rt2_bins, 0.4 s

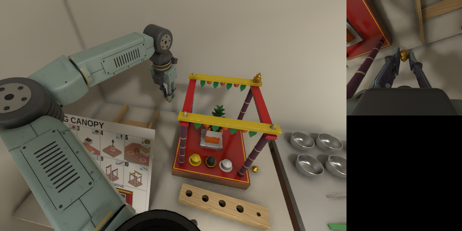R 755 -128 953, 14 -14 -98, 72 69 1, 22. Base. Head -14 44. Camera 235 -20 1345, 69 -18 -70, -25 -97 0

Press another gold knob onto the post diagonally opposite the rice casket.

0 118 118 215 128 128 128 255 128 128 128 128 128
